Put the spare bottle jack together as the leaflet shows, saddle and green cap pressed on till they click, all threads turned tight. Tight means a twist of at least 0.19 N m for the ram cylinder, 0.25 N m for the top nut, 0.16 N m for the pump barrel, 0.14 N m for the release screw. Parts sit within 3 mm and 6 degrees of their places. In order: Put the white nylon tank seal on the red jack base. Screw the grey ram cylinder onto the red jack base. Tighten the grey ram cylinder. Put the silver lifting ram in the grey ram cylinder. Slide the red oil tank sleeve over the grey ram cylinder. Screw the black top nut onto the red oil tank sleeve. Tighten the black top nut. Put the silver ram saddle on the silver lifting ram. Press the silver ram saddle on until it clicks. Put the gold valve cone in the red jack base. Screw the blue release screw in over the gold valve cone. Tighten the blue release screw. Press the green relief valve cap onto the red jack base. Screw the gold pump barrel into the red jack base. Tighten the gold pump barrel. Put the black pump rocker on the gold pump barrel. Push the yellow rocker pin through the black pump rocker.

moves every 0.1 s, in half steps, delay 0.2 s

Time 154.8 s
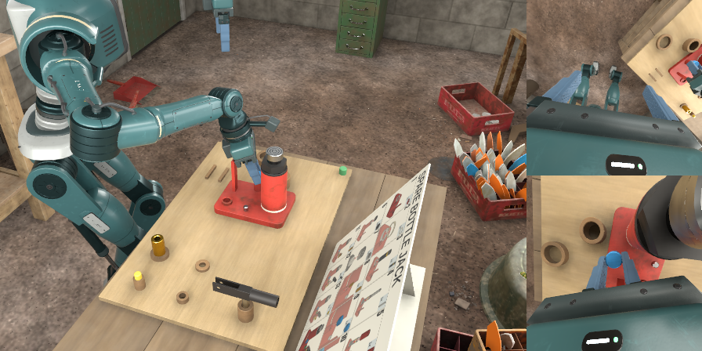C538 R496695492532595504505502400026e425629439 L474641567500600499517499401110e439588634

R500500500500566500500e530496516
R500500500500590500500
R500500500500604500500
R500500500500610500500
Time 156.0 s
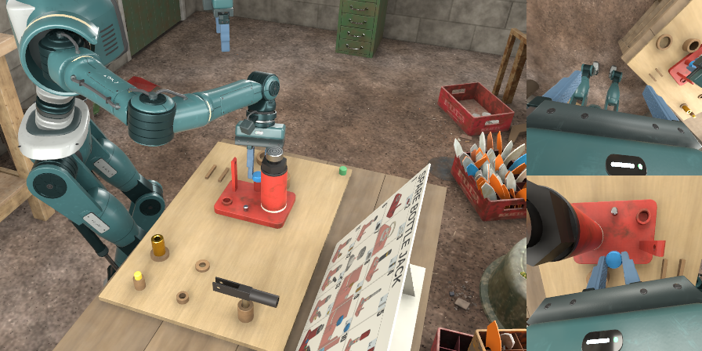C538 R496696492492596472403500526026e448631456 L474641567501600499517499401110e439588634

hold
hold
R502500501500498500510
R502500501500498500509
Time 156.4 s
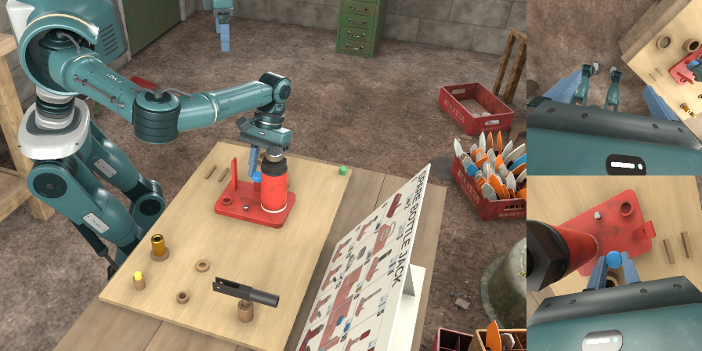C538 R496696492484595475415499553026e449632458 L474641567501600499517499401110e439588634

hold
hold
R500500500500494500500
R500500500501466498500
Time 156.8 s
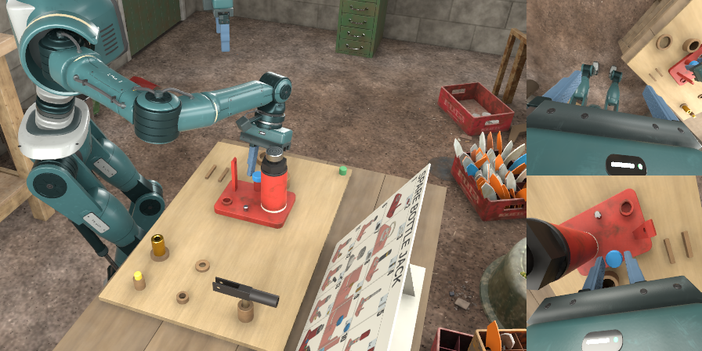C538 R496696492484595475415499552035e449632458 L474641567500600499517499401110e439588634

R498500499501434498500
R498500499500408500500
R500500500500394500500
R501500498500390500500
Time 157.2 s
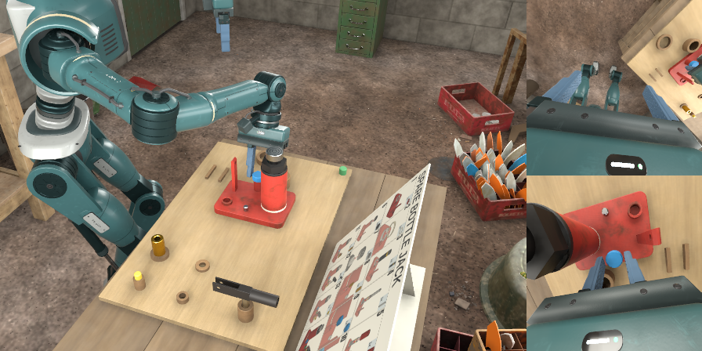C538 R496696492491596472404500530035e448631456 L474641567500600499517499401110e439588634

R501500498500390500500
R500500500500390500500e453488461
R500500500498388499500
R500500500500390500500
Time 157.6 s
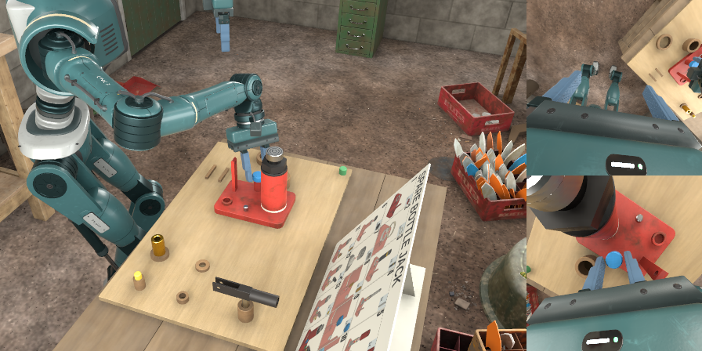C538 R496695492516596475412502452035e440630449 L474641567500600499517499401110e439588634

R498500499499394502500
R500500500500414500500
R500500500500440500465
R500500500500468500500
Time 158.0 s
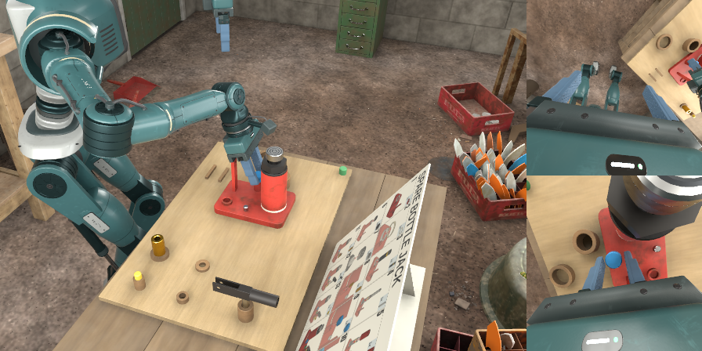C538 R496695492531595495476502403035e429628441 L474641567500600499517499401110e439588634

hold
hold
hold
hold
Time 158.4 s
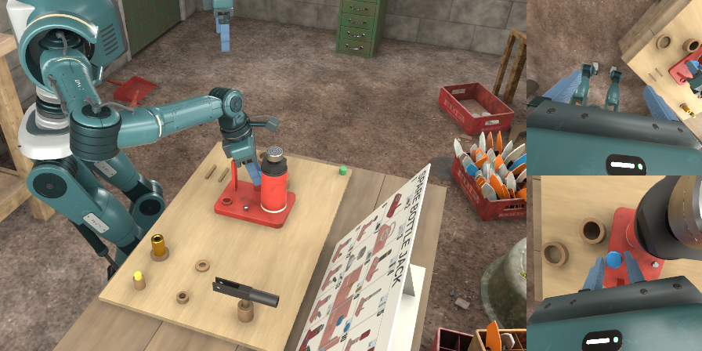C538 R496695492532595504505503400035e425628439 L474641567500600499517499401110e439588634

hold
hold
R500500500498506499500
R500500500500534500500
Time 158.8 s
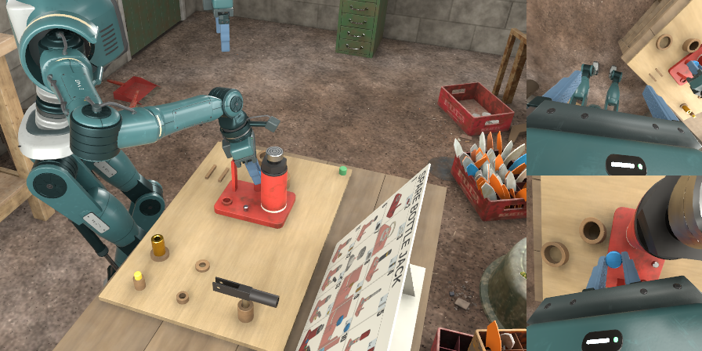C538 R496695492532595504504503400026e425628439 L474641567500600499517499401110e439588634

R500502500500566500500
R500502500500590500500e546500526
R500502500502604501500
R500502500502608501500
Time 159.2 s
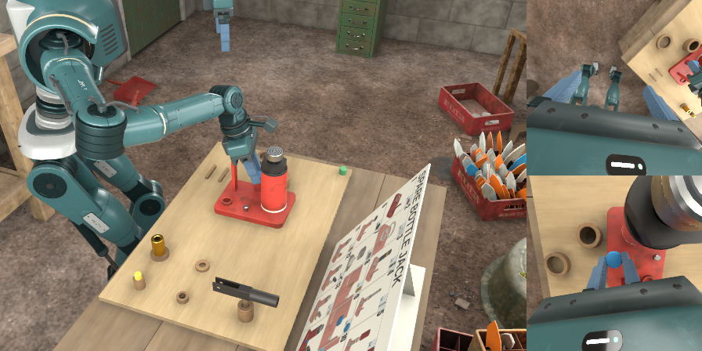C538 R496695492532595496480502402026e429629441 L474641567500600499517499401110e439588634

R500502500500612500500
R500502500500612500500e549504540
R500502500502612501500
R500502500502612501500
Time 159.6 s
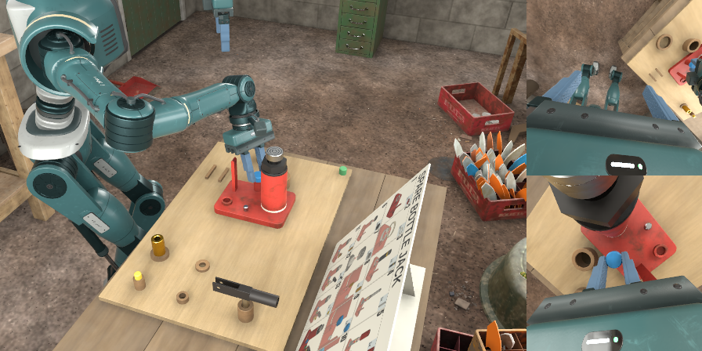C538 R496695492517595475416501446026e440630449 L474641567501600499517499401110e439588634

R500502500500606500500
R502502501500584500500
R502502501500560500500
R502502501500532500500
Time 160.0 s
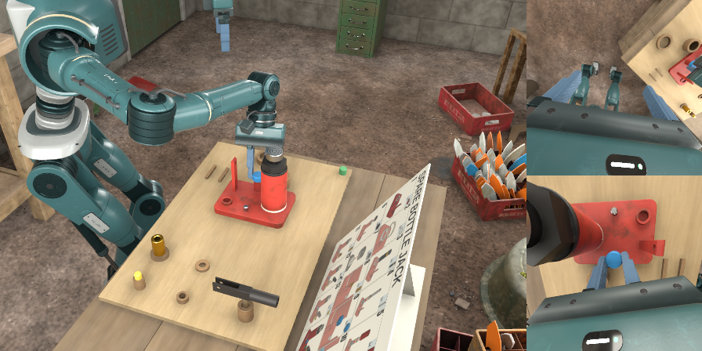C538 R496696492492596471403500526026e448631456 L474641567501600499517499401110e439588634

R502502501500510500510
R502502501500500500509
hold
hold
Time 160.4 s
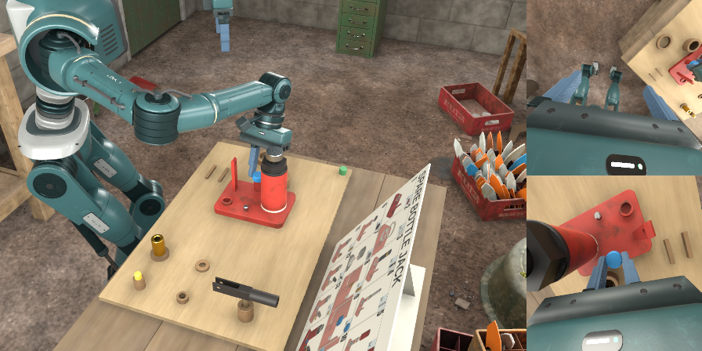C538 R496696492484595475415499553029e449632458 L474641567501600499517499401110e439588634

R500498500501494498500
R500498500501466498500e493490491
R500500500500434500500
R500500500500410500500
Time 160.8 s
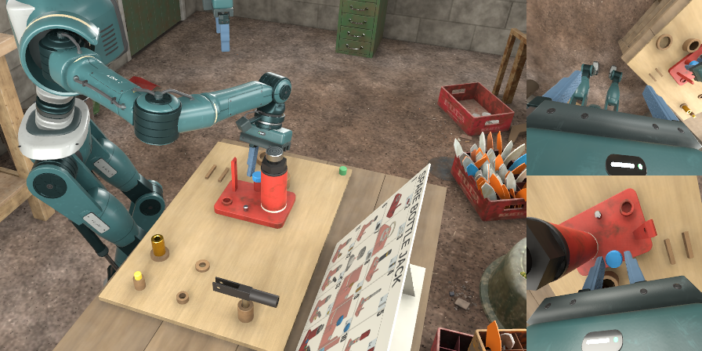C538 R496696492485596475414500551035e449632458 L474641567500600499517499401110e439588634

R500500500500396500500
R499500497500390500500
R498500499500388500500
R500500500500390500500
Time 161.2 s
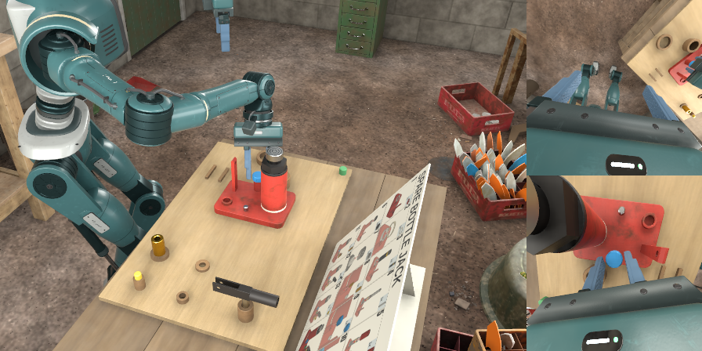C538 R496696492504596471400501491035e445630454 L474641567500600499517499401110e439588634

R500500500500390500500
R500500500499390502500e448488463
R500500500498394499500
R500500500500412500500
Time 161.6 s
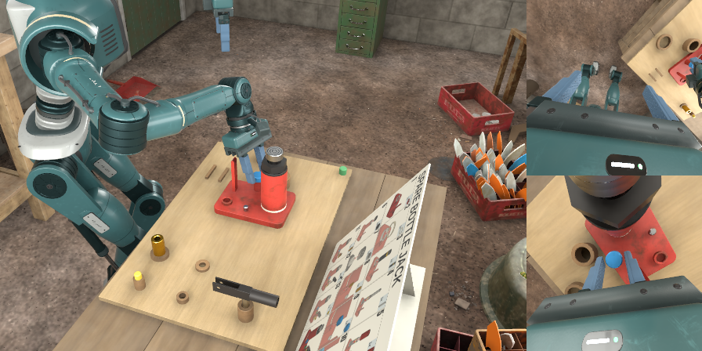C538 R496695492526595484440503420035e435630445 L474641567500600499517499401110e439588634

R500502500500438500465
R503500499500468500500
R501500498500490500500
hold
